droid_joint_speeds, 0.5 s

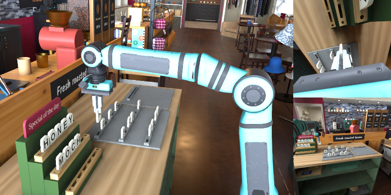R joints -17 6 83 -4 90 83, 697 179 172, 2 -6 -100, 91 40 -1, 7. Base. Camera -20 912 624, 52 -77 -36, -82 -57 5

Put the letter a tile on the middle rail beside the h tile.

[-0.26, 0.05, -0.02, -0.02, -0.01, 0.26, 1.00, 0.000, 0.000, 0.000]
